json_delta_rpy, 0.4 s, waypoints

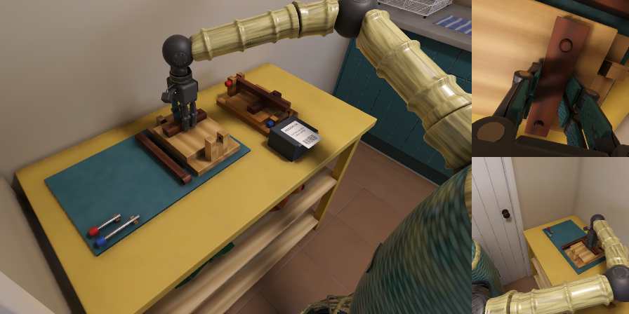R 840 -144 82, 1 0 -100, 99 -15 1, 33. Base. Camera 278 367 670, 40 -58 -71, -80 -60 4

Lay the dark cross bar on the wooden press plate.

{"arm": {"position": {"x": 0.5, "y": -0.6, "z": -1.7}, "grip": 0.42}, "base": {"forward": 0.1, "left": 0.0, "turn_left": 0.0}}
